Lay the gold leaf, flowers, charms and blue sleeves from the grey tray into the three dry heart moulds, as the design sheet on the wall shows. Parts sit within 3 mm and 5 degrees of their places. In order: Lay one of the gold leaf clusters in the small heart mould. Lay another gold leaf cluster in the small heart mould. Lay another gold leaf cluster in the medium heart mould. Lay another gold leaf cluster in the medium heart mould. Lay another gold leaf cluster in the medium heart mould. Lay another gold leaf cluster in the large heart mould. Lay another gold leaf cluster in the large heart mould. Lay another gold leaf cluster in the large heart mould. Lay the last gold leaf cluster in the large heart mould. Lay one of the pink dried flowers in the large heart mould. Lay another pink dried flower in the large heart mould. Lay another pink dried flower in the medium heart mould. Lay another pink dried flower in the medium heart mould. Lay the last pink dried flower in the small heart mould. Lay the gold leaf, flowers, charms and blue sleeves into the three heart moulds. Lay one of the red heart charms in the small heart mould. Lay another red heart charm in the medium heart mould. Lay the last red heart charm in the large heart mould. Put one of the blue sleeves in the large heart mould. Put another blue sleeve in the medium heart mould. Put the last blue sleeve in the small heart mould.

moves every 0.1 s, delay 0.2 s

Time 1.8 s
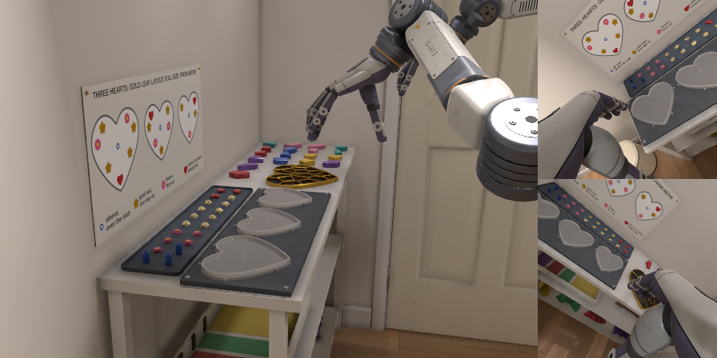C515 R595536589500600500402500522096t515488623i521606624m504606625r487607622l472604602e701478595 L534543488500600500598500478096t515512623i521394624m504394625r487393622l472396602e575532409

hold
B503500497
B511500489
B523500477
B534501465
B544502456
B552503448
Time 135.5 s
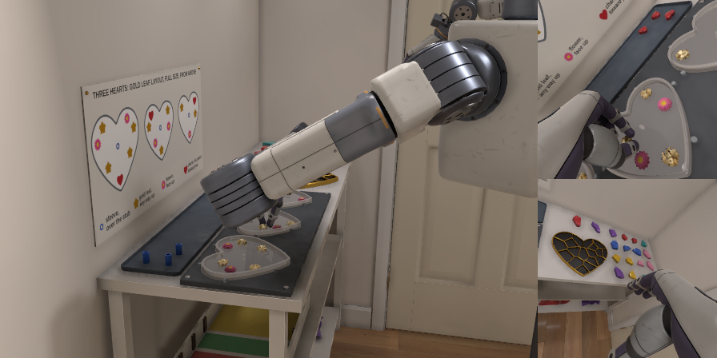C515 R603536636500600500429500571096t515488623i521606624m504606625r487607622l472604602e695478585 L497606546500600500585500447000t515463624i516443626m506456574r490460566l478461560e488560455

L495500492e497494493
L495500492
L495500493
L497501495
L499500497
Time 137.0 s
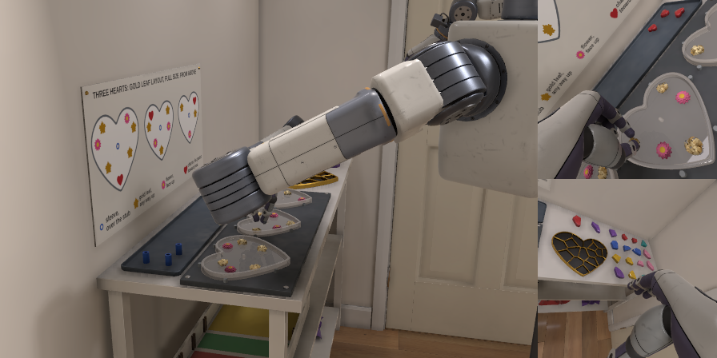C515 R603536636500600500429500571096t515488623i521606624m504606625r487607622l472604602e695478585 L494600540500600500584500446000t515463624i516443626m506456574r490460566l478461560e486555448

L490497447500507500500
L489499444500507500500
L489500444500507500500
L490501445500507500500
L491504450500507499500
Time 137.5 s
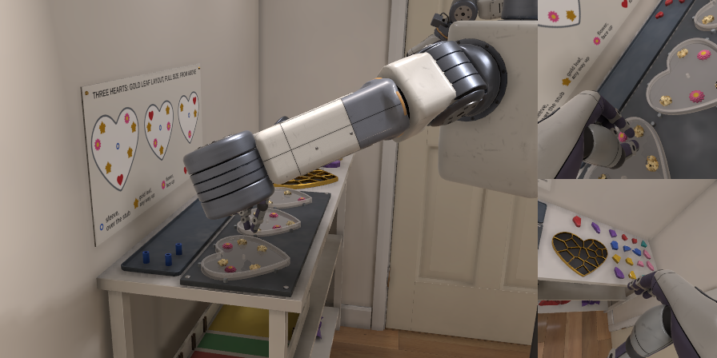C515 R602536635500600500429500570096t515488623i521606624m504606625r487607622l472604602e695478585 L489597515499600500576500436000t515463624i516443626m506456574r490460566l478461560e487543421

L492506458500507499500
L494508469500506500500
L496508480500504500500
L498505491
L499502497
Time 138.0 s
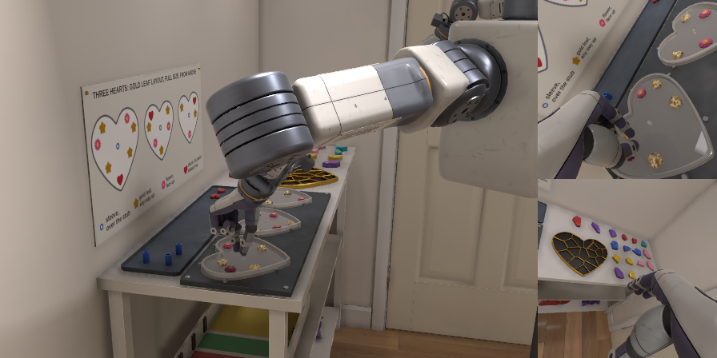C515 R603536635500600500429500571096t515488623i521606624m504606625r487607622l472604602e695478585 L486600493499600500568500427000t515463624i516443626m506456574r490460566l478461560e498523397

hold
hold
L500506500500501500500
L500511500
L501511500
L501508500
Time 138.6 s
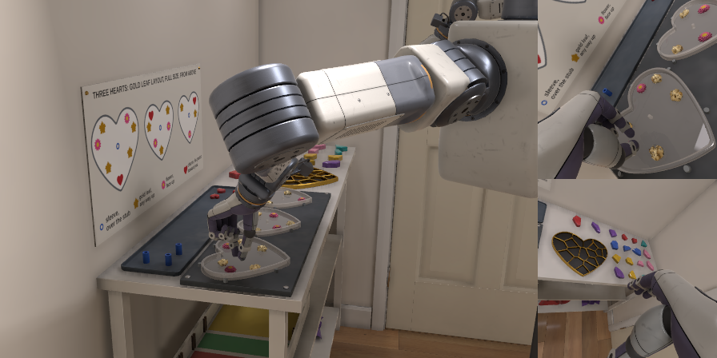C515 R603536635500600500429500571096t515488623i521606624m504606625r487607622l472604602e695478585 L485601491500600500567500426000t515463624i516443626m506456574r490460566l478461560e499521396

L500506499
L498503498
L496501497
L495501496
L495500495
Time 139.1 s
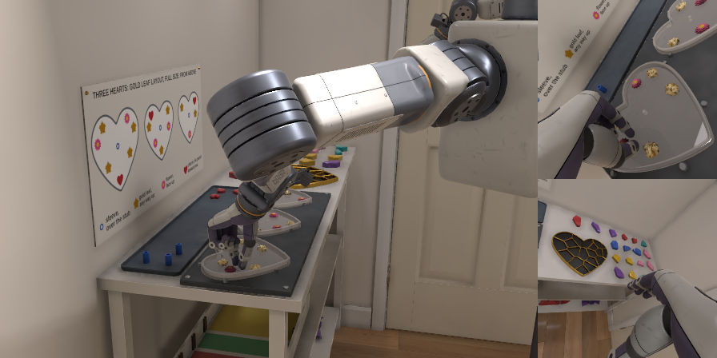C515 R603536635500600500429500571096t515488623i521606624m504606625r487607622l472604602e695478585 L485606491500600500567500426000t515463624i516443626m506456574r490460566l478461560e498523396

L495500495
L495500495
L495500496
L496500497
L497500498
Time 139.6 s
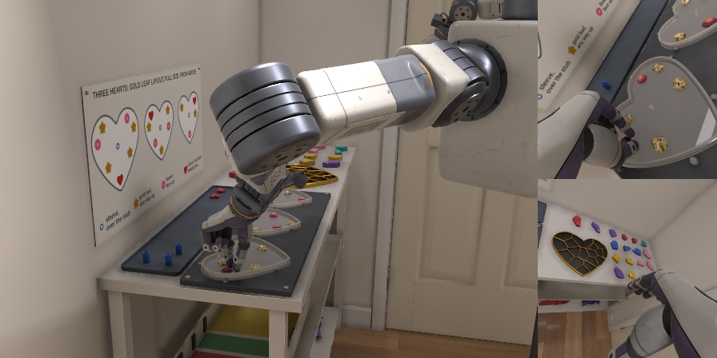C515 R603536635500600500429500571096t515488623i521606624m504606625r487607622l472604602e695478585 L483606488500600500567500426000t515463624i516443626m506456574r490460566l478461560e499521395

hold
hold
L501498501
L502496501
L502494501
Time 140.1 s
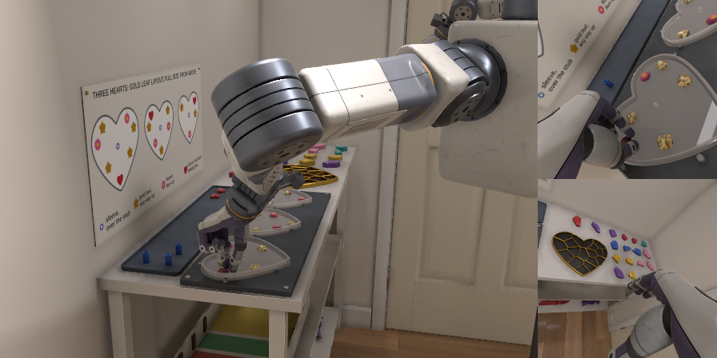C515 R603536635500600500429500571096t515488623i521606624m504606625r487607622l472604602e695478585 L481606487500600500567500426000t515463624i516443626m506456574r490460566l478461560e500520394

L501493501
L499491505500501500500
L499491510500502500500
L499494517500504500500
L499498521500505500500
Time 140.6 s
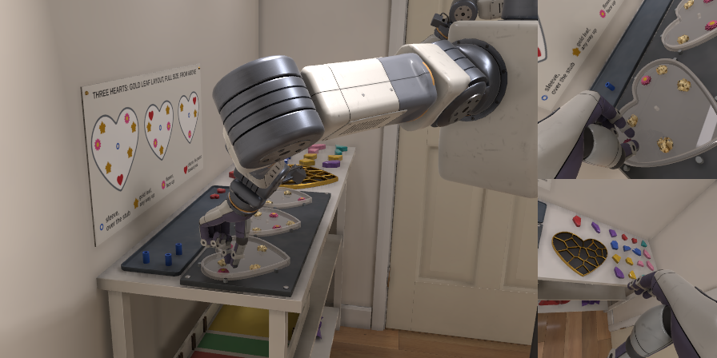C515 R603536635500600500429500571096t515488623i521606624m504606625r487607622l472604602e695478585 L482602488500600500567500426000t515463624i516443626m506456574r490460566l478461560e500519394

L498499520500504500500
L498500515500503500500
L499500508
hold
hold
